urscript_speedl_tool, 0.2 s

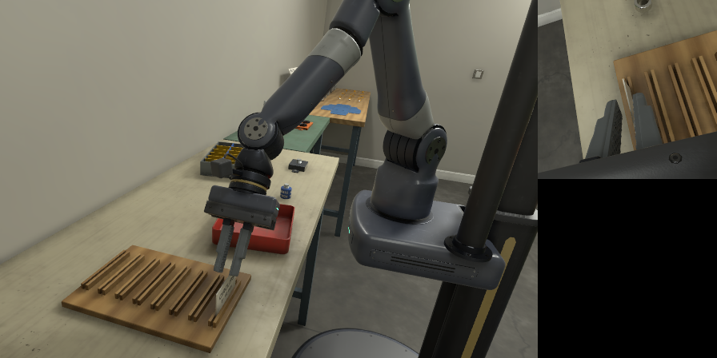R -39 334 459, -17 80 -57, -96 -1 28, 15. Base. Camera 421, 3 37 93, 100 -8 0

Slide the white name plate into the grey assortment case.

speedl(in_tool([-0.044, -0.003, 0.058, 0.00, 0.00, 0.00]), a=5)
rq_move(220)
set_base([0.000, 0.000, 0.00])
